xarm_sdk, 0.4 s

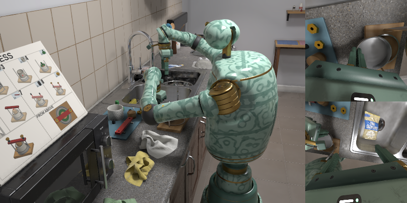R 412 -257 237, 0 1 -100, 36 -93 -1, 110. L 417 -85 62, -7 -16 -99, -91 42 -1, 4. Base. Camera 59 1314 726, 24 -89 -39, -97 -25 -4
right.set_servo_cartesian([411.5, -256.6, 236.9, -179.7, -0.1, 21.0])
right.set_gripper_position(850)
left.set_servo_cartesian([416.9, -84.5, 61.9, -179.6, -9.8, -114.8])
left.set_gripper_position(29)
base.move(0.0, 0.0, 0.0)

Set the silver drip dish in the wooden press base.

right.set_servo_cartesian([411.5, -256.5, 237.0, -179.7, -0.1, 21.0])
left.set_servo_cartesian([380.2, -76.5, 58.7, -179.9, -9.8, -114.8])
left.set_gripper_position(0)
base.move(-0.2, 0.0, 0.0)
